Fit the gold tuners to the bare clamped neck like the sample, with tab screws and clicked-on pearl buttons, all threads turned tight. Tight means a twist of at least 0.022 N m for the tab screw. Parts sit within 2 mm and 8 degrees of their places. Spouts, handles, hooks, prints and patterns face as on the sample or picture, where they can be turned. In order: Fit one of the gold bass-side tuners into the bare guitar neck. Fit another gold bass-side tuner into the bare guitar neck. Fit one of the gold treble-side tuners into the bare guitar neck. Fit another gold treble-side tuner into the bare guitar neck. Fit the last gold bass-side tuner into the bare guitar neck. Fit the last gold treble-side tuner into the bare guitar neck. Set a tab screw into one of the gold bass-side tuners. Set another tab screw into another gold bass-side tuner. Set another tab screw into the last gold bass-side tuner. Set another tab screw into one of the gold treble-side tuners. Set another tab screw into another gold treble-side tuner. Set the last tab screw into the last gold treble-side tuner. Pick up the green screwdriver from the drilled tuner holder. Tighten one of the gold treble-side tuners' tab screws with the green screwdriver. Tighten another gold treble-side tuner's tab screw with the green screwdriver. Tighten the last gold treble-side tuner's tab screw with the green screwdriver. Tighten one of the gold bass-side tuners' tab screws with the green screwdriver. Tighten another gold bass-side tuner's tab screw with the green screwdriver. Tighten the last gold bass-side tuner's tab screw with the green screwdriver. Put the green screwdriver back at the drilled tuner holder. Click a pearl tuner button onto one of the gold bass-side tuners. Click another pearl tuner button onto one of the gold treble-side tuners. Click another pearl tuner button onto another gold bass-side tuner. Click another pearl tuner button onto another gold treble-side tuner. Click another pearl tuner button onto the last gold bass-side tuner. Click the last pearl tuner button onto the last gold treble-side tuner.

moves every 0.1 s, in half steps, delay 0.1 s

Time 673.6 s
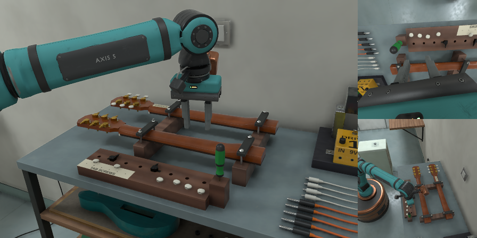C525 R511587428501600504402500522041

R546496455494466500500
R543502458494466500500
R537510463494472500500
R527516473497478500500
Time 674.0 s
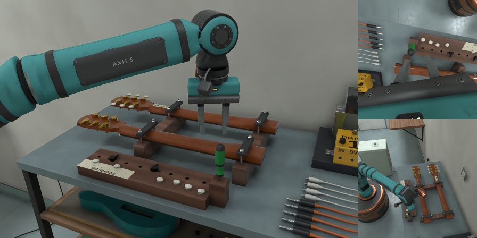C525 R520588420500600501400500501041

R515518481497484500500
R506514489
R500508494499496499500
R499502499
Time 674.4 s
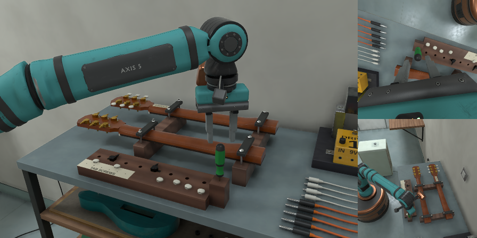C525 R522592418500600500400500493041

hold
hold
R494520500
R493544498
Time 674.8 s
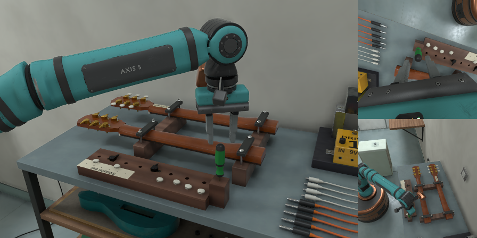C525 R522593418501600500400501493041

R493568498
R496576498
R497570500
R499554499
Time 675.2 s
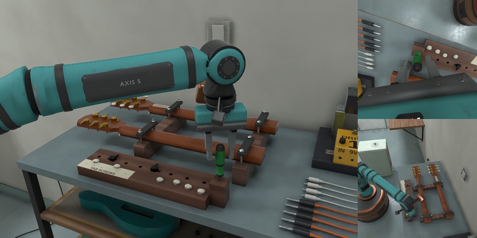C525 R522606418500600500400500493041

R499532499
R499518499
R497506500
hold
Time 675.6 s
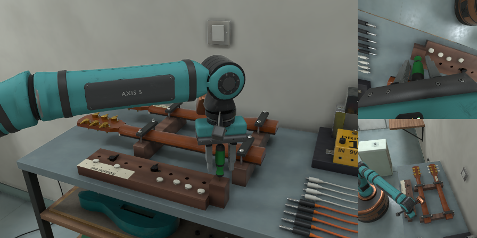C525 R522611418501600500400501493041

hold
R497496500500500500460
hold
hold
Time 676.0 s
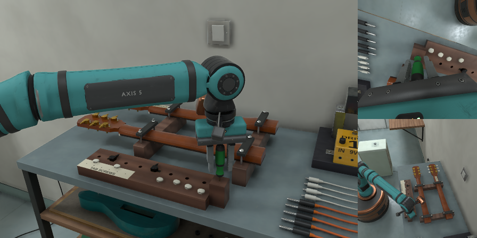C525 R522611418500600500400500493021

hold
R499498499
hold
hold
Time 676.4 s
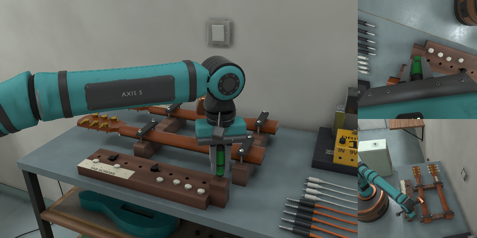C525 R522611418500600500400500493020

R499474499
R499448499
R497410500501498499500
R491390505500492497500
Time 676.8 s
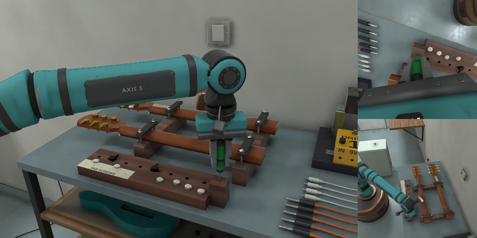C525 R522604418500600500400500493020

R472400523500480497500
R450426541500466500500
R434454553500458500500
R433470557500456500500
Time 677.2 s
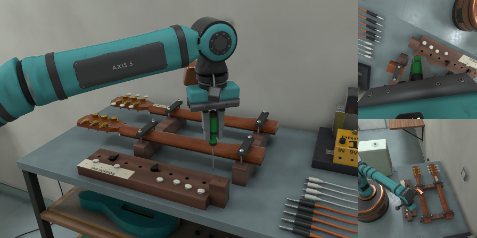C525 R515589424501600500403501475020

R433482557500456500500
R433486557501456501500
R433488557501458501500
R433488557501458501500
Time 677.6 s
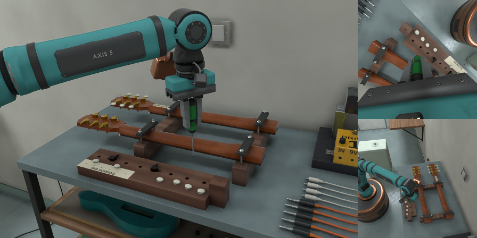C525 R503587435501600500414501449020

R433490557500456500500
R433490557500456500500
R431490558500456500500
R433488557500456500500
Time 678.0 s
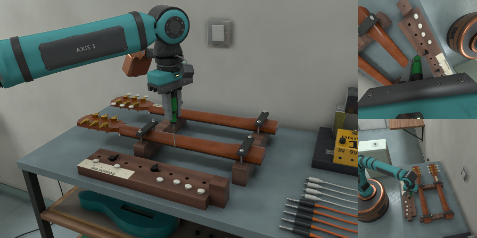C525 R491586446501600500432501427020

R433490557500456500500
R433490557501456501500
R433490557501456501500
R433490557501456501500
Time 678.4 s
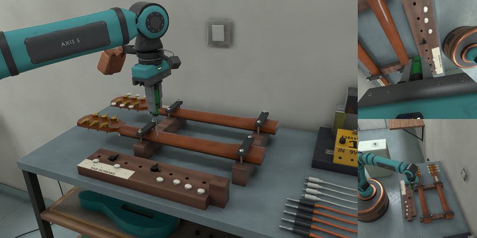C525 R479585456500600500456500410020

R433488557500458500500
R431490558500458500500
R431492558500456500500
R433490557500456500500
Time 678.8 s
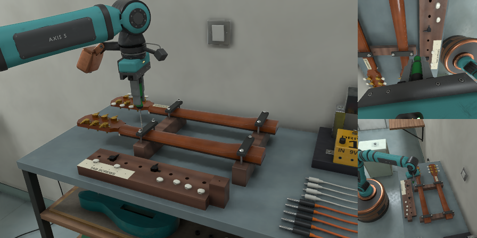C525 R466583467500600500482500402020

R431488555500456500500
R433490557501456501500
R433492557501456501500
R433494557500456500500
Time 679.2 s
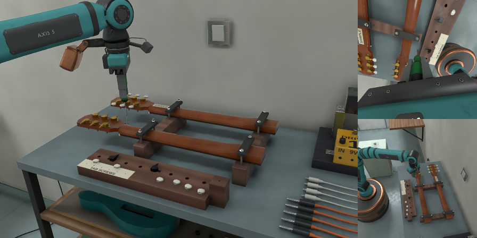C525 R454582478500600501511501401020

R433496557500456500500
R433500557500458500500
R442508549501462501500
R450514541500468500500
